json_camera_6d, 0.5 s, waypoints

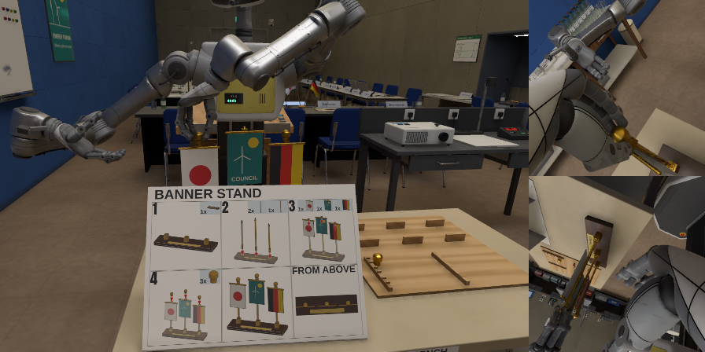R -443 -111 1028, 95 -28 -17, 33 84 44, 104, tips 9 -10 133, 25 112 135, 7 113 135, -11 113 131. L -177 -112 980, -2 95 31, 95 11 -29, 19, tips 16 -32 134, 25 -66 135, 7 -68 135, -11 -65 132. Base. Camera 509, 2 -95 -31
{"right": {"position": [-0.443, -0.111, 1.028], "rotation": [-0.024, 0.469, -0.883, 0.325, 0.839, 0.437], "gripper": 0.104, "thumb": [0.009, -0.010, 0.133], "index": [0.025, 0.112, 0.135], "middle": [0.007, 0.113, 0.135], "ring": [-0.011, 0.113, 0.131]}, "left": {"position": [-0.177, -0.112, 0.980], "rotation": [0.307, -0.285, 0.908, 0.952, 0.110, -0.287], "gripper": 0.019, "thumb": [0.016, -0.032, 0.134], "index": [0.025, -0.066, 0.135], "middle": [0.007, -0.068, 0.135], "ring": [-0.011, -0.065, 0.132]}, "base": [0.000, 0.000, 0.000]}

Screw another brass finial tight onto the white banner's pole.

{"right": {"position": [-0.444, -0.111, 1.027], "rotation": [-0.024, 0.468, -0.884, 0.324, 0.840, 0.435], "gripper": 0.104, "thumb": [0.009, -0.010, 0.133], "index": [0.025, 0.112, 0.135], "middle": [0.007, 0.113, 0.135], "ring": [-0.011, 0.113, 0.131]}, "left": {"position": [-0.179, -0.111, 0.979], "rotation": [0.954, -0.081, 0.288, 0.299, 0.298, -0.906], "gripper": 0.001, "thumb": [0.018, -0.059, 0.124], "index": [0.023, -0.050, 0.129], "middle": [0.006, -0.058, 0.131], "ring": [-0.011, -0.061, 0.132]}, "base": [0.000, -0.001, 0.000]}
